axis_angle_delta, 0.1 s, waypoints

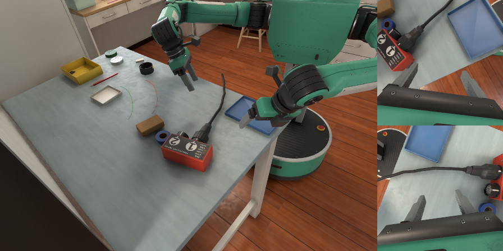R 636 -289 947, -8 37 -92, 94 34 6, 66. L 737 2 937, -14 -46 -88, -67 70 -26, 96. Camera 1248 131 1429, -58 -44 -69, -52 85 -11

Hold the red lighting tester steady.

right position: 3.0 1.4 0.1; rotation: 0.23 0.20 -0.95 21.6
left position: 2.6 -1.1 -0.8; rotation: -0.48 0.34 0.81 14.6
